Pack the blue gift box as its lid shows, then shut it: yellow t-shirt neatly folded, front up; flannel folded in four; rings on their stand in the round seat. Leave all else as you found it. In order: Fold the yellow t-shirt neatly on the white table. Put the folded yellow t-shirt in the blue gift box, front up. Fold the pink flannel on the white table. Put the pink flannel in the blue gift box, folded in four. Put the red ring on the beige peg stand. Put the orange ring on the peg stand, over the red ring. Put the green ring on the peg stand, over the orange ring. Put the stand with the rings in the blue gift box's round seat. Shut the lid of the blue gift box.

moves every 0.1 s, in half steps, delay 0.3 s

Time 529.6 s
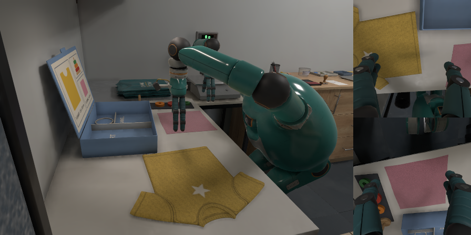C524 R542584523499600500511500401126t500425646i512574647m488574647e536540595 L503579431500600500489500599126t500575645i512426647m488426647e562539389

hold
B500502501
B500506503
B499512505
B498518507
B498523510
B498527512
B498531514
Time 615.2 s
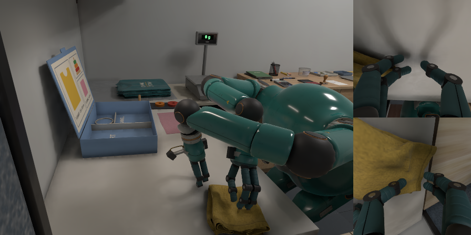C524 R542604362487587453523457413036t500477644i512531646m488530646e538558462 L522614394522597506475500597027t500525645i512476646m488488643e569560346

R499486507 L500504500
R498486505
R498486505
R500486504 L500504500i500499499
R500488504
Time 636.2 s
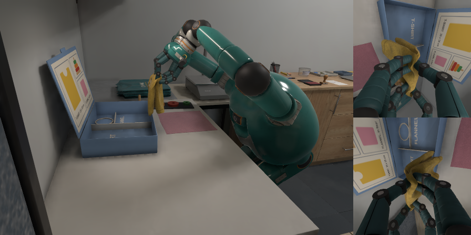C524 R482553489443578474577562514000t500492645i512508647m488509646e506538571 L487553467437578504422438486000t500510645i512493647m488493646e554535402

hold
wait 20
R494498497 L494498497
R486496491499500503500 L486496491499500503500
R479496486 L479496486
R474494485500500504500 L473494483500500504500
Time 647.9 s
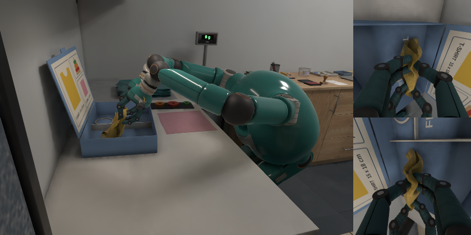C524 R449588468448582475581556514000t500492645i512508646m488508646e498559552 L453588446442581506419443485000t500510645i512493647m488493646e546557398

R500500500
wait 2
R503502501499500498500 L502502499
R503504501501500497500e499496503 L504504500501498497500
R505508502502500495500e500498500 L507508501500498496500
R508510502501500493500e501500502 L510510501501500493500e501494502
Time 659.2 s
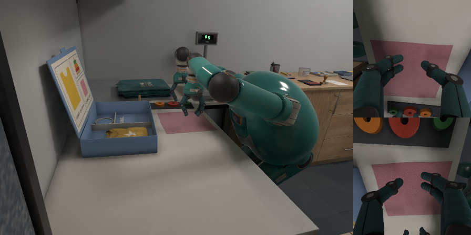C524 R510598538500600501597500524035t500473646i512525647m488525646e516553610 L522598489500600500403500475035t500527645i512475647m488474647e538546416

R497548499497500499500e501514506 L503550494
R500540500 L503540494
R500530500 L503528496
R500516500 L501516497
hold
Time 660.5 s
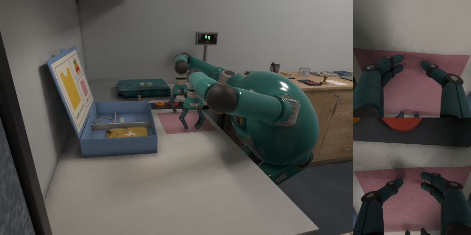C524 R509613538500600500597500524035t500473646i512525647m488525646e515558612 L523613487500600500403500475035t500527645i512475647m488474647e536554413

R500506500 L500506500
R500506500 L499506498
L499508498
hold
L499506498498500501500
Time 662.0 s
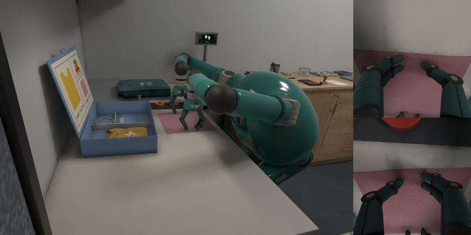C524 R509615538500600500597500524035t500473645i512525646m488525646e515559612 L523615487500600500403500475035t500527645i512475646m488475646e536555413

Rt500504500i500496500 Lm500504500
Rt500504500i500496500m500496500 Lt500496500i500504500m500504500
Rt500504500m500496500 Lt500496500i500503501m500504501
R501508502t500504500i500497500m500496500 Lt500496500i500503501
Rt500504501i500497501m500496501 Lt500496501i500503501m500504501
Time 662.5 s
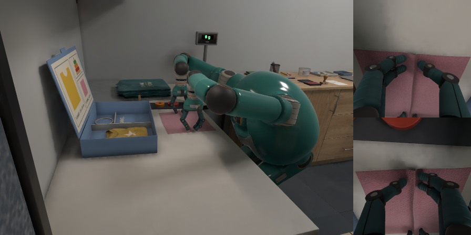C524 R509615538500600499597500524020t500481645i512518646m488518646e515559612 L523615487500600500403500475021t500519645i512481646m488482646e536555413

R498506501t500503501i500497501m500496501 Lt500496500i500504500m500504500
Rt500504501i500497501m500496501 Lt500495500i500504500m500505500
Rt500504500i500496500m500495500 Lt500494500i500504500m500505500
Rt500505500i500496500m500494500 L500506500t500495500i500504501
R501506502t500505500i500496500m500494500 Lt500495500i500504501m500504501
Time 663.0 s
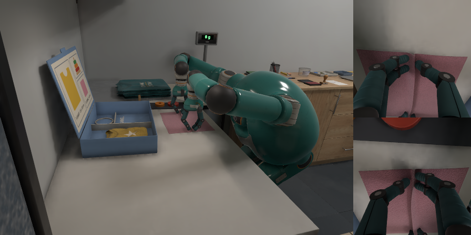C524 R509615538500600499597500524007t500488645i512513646m488511647e515559612 L523615487500600500403500475008t500513646i512487646m488489646e536555413

Rt500503500i500496501m500494500 Lt500495500i500504500m500504500
Rt500500499i500495500m500493499 Lt500494500i500505500m500505500
R498506501t500499499i500495500m500498499 Lt500499500i500506500m500506500
Ri500494500 L499506498t500499499m500502500
Ri500495500 Lt500495498i500503499m500503499
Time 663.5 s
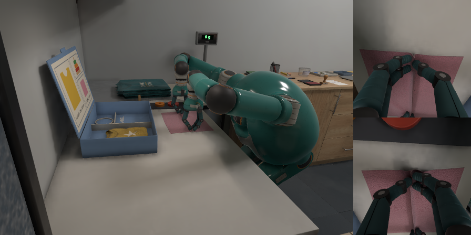C524 R509615538500600499597500525000t500491646i512508647m488507648e515559612 L523615487500600500403500475000t500508646i512491647m488492647e536555414

R498506501t500505498i500496498m500495498 Lt500482492i500510494m500512494
Rt500518491i500488493m500486493 L497506499t500472484i500519489m500521489
Rt500528484i500480488m500478488 Lt500466477i500525485m500527484
Rt500530481i500477486m500476486
R499506503i500478487 Lm500526485
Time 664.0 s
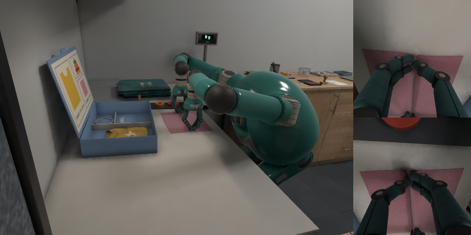C524 R509615537500600499597500524000t500490645i512503646m488505647e515559612 L523615487500600500403500475000t500507646i512493647m488494647e536555413

L501506497
Li500524487
R499506503 Lt500469479
hold
hold
L498508496
hold
L501506497
R499508503
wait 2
R499506503502500499500
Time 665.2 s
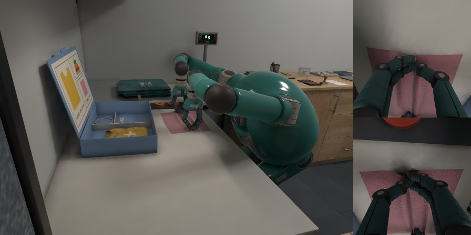C524 R509615537500600499597500525000t500493644i512503645m488502645e515559612 L523615488500600500403500475000t500506645i512495646m488494647e536555414

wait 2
R499500503 L499500498
R499490503 L499492498
R498478501 L499480498500502500500
R497470499 L497468499
R496468497501500502500 L496466497
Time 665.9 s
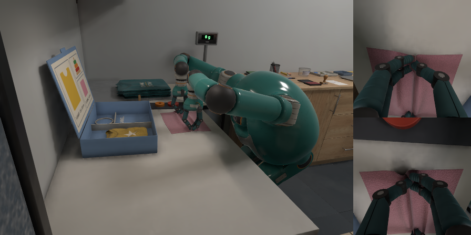C524 R509615537500600500597500525000t500493644i512503645m488502645e515559611 L523615488500600500403500475000t500506645i512495646m488494647e536555414

R496468497 L495468498499500503500
R495468496500500504500 L495468498498500505500
R492468498499500507500 L492468498498500505500
R489468497499500507500 L489468497499500507500
R485468497499500507500 L485468497498500508500
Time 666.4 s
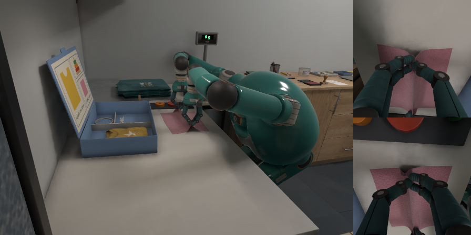C524 R508607537500600500597500525000t500493644i512503645m488501645e515557610 L522607488499600500403499476000t500506645i512495646m488494647e537551414

R481470494498500508500 L482470496498500508500
R479470495498500508500 L479470495498500508500
R479472495498500508500 L478472494498498508500
R477474494498500508500 L478474494499500507500
R474476494499500507500e499488494 L477476494499500507500
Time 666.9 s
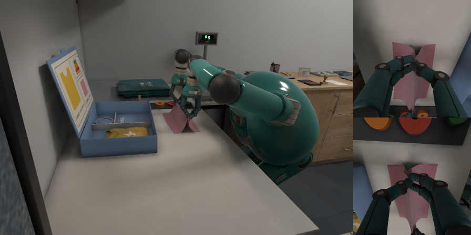C524 R504598536492600498597508525000t500493644i512503645m488501645e515554609 L518598487492600498403492476000t500506645i512495646m488494647e539546415

R474480494499500507500 L476478493498500508500
R477484494498500508500 L476482493497500506500
R477486494497500506500 L476486493497500506500
R474488494498500505500 L476490493498500508500
R474490494499500507500 L474490494499500507500
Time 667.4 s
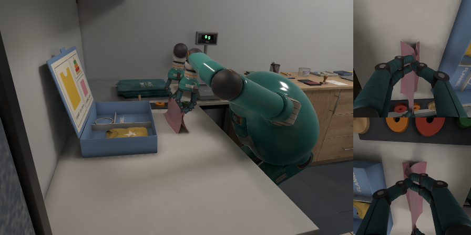C524 R498592534486599497596514525000t500493644i512503645m488501645e514552607 L512592485485599497404485476000t500505645i512495646m488494647e540543415

R474490494498500508500 L473490492498500505500
R471490493498500508500 L473490492498500505500
R470492491498500505500 L471492493499500507500
R468492492498500505500 L468492492499500507500
R468494492499500507500 L468494492497500506500e503494501
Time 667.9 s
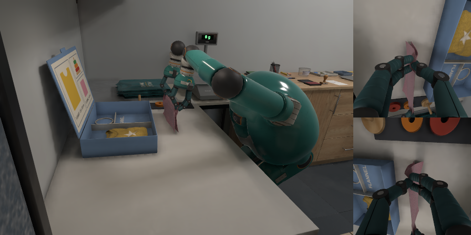C524 R491588532479598495595522524000t500493644i512503645m488501645e513552606 L504588483479598495405479476000t500505645i512495646m488494647e540542416

R467494493499502507500 L467494493497500506500
R466496491498500505500 L466494491499500507500
R466498491497500506500 L465498490499500507500
R471500493498500505500 L472500490498500505500
R479500495500500504500 L481500494
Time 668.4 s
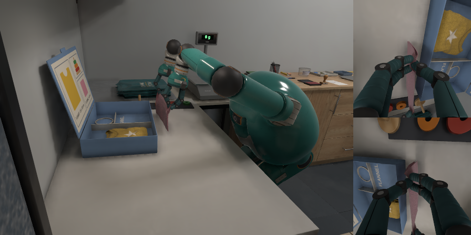C524 R482586530474596494593527524000t500493644i512503645m488501645e511552603 L495586481473596493407473477000t500505645i512495646m488494647e540542417

L490500499
R497500499
hold
hold
hold
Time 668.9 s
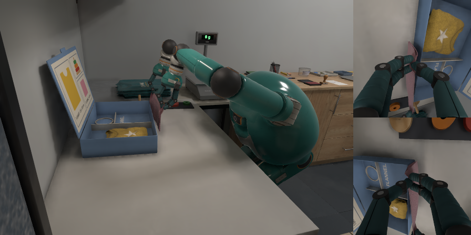C524 R476586529471595493592530524000t500493644i512503645m488501645e510553601 L490586479471595493407470477000t500505645i512495646m488494647e539542417

hold
hold
hold
hold
hold
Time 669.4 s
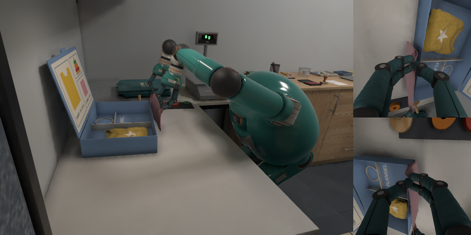C524 R476586529470595493592530524000t500493644i512503645m488501645e510553601 L490586479470595493408470477000t500505645i512495646m488494647e539542417

hold
hold
hold
hold
hold
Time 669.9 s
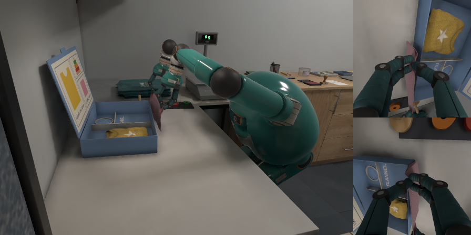C524 R476586529470595493592530524000t500493644i512503645m488501645e510553601 L490586479470595493408470477000t500505645i512495646m488494647e539542417

hold
hold
R505502502e506494506 L504500500
R511502503 L511502503
R519504506 L518506504500498500500
R522508506499500498500 L522508504
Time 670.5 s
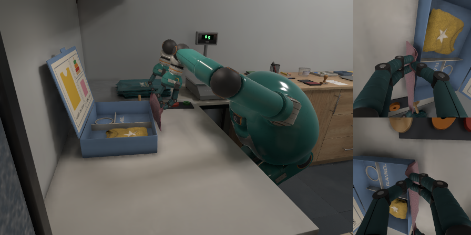C524 R476586529470595493592530524000t500493644i512503645m488501645e510553601 L490586479470595493408470477000t500505645i512495646m488494647e539542417

R522510506 L522510504501500497500
R522510506501500497500 L522512506
R522512506 L519512506501500497500
R519514506501500497500 L519514506501500497500
R519516506500500496500 L519516506501500497500
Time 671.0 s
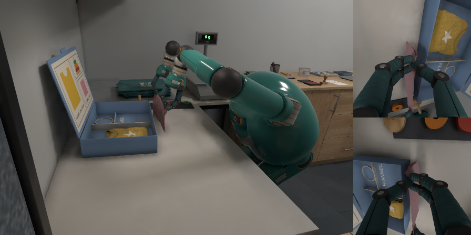C524 R481588530471595492592530524000t500493644i512503645m488501645e512552604 L495588481471596493407471476000t500505645i512495646m488494647e540543416

R519518506500500496500 L518518504501500497500
R518518504501500497500 L518518504501500497500
R518518504501500497500 L518518504500500496500
R516518505501500497500 L518518504
R517520507501500497500 L519520506501500497500
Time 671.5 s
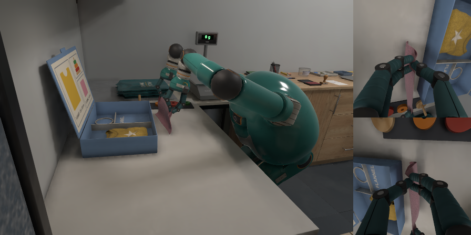C524 R486592531474596493593527524000t500493644i512503645m488501645e513553606 L500591482473596493407472476000t500505645i512495646m488494647e539544415

R519520506500500496500 L518520504503500496500
R518520504502500495500 L518520504
R516518505 L518518504501500497500
R519518506501500497500 L518518504500500496500e500500500
R519518506 L518518504
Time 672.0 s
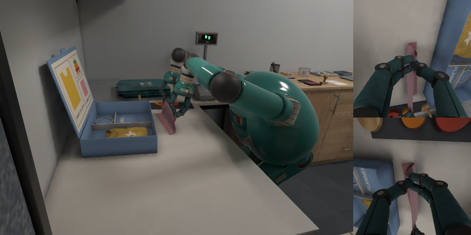C524 R492597533477597493594524524000t500493644i512503645m488501645e514555609 L505597483476597494406476476000t500505645i512495646m488494647e539546414

R516518505501500497500 L518518504501500497500
R516518505502500495500 L516520505503500496500
R518518504 L516518505502500495500
R518518504501500497500 L518518504
R516518505501500497500e505498504 L518518504501500497500
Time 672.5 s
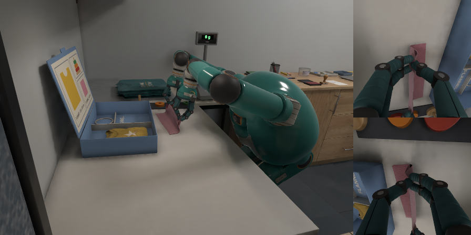C524 R496602534479598494595522524000t500493644i512503645m488501645e515556610 L510602484479598495405478476000t500505645i512495646m488494647e538548414

R517518507501500497500 L518518504501500497500
R517518507501500497500 L516518505500500496500
R518520504502500495500 L518520504
R516518505 L518518504501500497500
R518518504501500497500 L516518505503500496500
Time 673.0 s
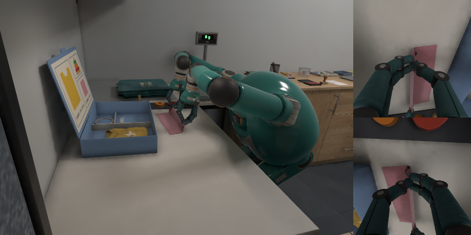C524 R501607535482598495595519525000t500493644i512503645m488501645e516557612 L515607486482598496405482476000t500505645i512495646m488494647e537550415

R516518505501502497500 L516518505
R514516504500500496500 L513516502501500497500
R511510503501500497500 L510510501
R505506502
L503502501
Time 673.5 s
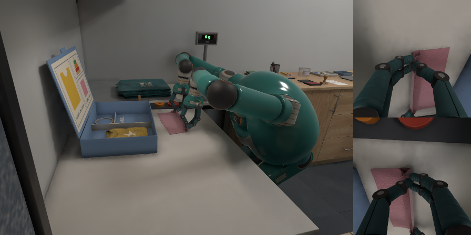C524 R506612536485599496596515524000t500493644i512503645m488501645e516558613 L519612487485599497404485476000t500505645i512495646m488494647e536552415

hold
hold
R503500501501500497500t500527483i500479488m500479488 L502500499501500497500i500523487
R503498501500500496500t500517489i500489493m500489493 L503498501500500496500t500480487i500513492m500515491
R503498501500500496500t500497498i500508499m500509499 L503498501500498496500t500503497i500495499m500496498
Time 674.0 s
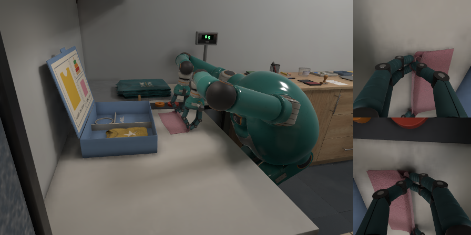C524 R507614536486599496596515524000t500493644i512503645m488501645e516559613 L520613487486599497404485476000t500505645i512495646m488494647e536552415

R505500502501500497500t500482501i500521501m500522501 L505498502500500496500t500519500i500481501m500482500
R505500502503500496500t500479502i500523502m500525502 L505500502503500496500t500522501i500479501m500479501
R505500502502500495500t500484502m500518502 L505500502503500496500t500518502
Rt500494501i500507501m500507501 L504500500500500496500t500507500i500494500m500493500
R504498503501500497500 L503500501500500496500
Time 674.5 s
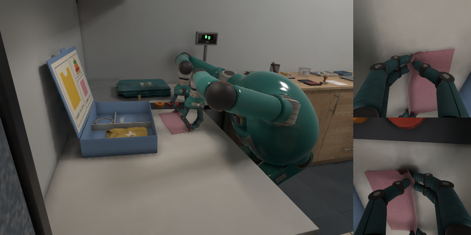C524 R508613537489599497596511524014t500483644i512515646m488514645e516559613 L522613488489599497404489476014t500515644i512484646m488485646e536553415

R505498502502500495500 L504500503502500495500
R505498502 L505500502
R504500500501500497500 L504500500501500497500
R505500502503500496500 L504498500500500496500
R505500502502500495500 L505498502502500495500
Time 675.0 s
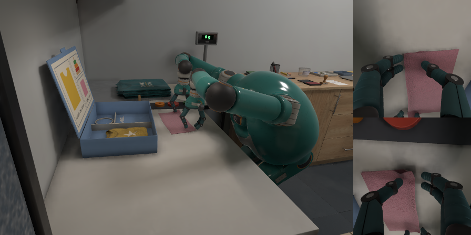C524 R510613537494600498597507525036t500473646i512526647m488526647e516559612 L523613488493600498403493475035t500527645i512474646m488474646e536553415

R504500500500500496500
L503500501501500497500
hold
hold
hold
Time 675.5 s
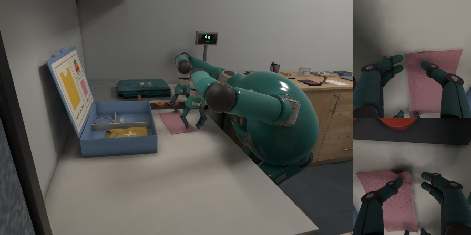C524 R511613537497600499597504525036t500473646i512526647m488526647e516559612 L524613488496600499403496475035t500527645i512474646m488474646e536554414

R500484500502500499500t500498500i500502500m500502500 L500486500
R497466499501500497500 L500468500501500497500
R496452497502500495500 L501454497
R496450497502502495500e498480488 L501448497501500497500
R497464495501514497500e498482488 L502456495501504497500
R496482493502528499500e495490491 L502468492500508500500
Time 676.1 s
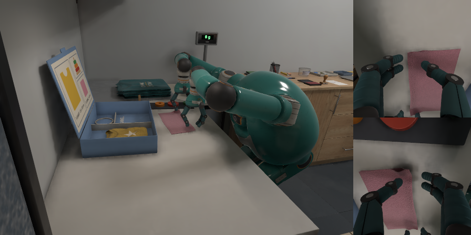C524 R511608537498600499597502525039t500472646i512527647m488527647e515557611 L524608488498600500403498475035t500527645i512474646m488474646e537551414

R495490491502534499500e494492489 L501474490498512501500
R496490488500534500500 L503474489498512501500
R496492488500534500500 L504476486498512501500
R496492488500534500500 L502476483499510503500
R495492487500534500500 L503478480499510503500
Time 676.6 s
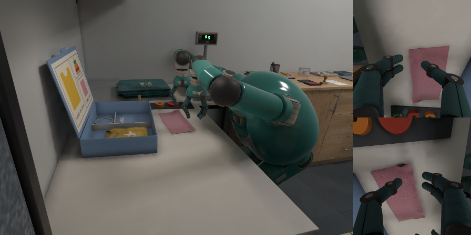C524 R510601536500600500600500508039t500471646i512528647m488528647e515554609 L525599486499600500402499481035t500527645i512474646m488474646e539548413

R496492484500534500500 L504480478498512501500
R495494482500534500500 L505482475498512501500
R494496481500534500500 L505482475499512503500e519488481
R496496480500534500500 L504482470499510503500
R498494479501534502500 L505484468498510501500
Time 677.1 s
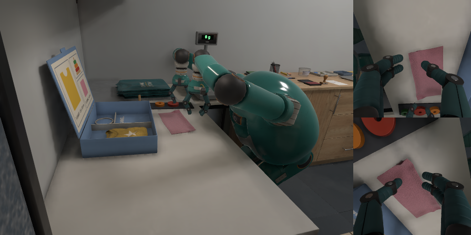C524 R508599532500600500596500473039t500471646i512528647m488528647e512552604 L526592481497600499400497492035t500527645i512474646m488474646e543546409

R495496478500536500500 L506486465498512501500
R494496476500534500500 L505486463498512501500
R495496473500534500500e491488475 L506488460498510501500
R495498471500534500500e491486471 L508490459500510500500
R495498471500534500500 L508490457499512503500
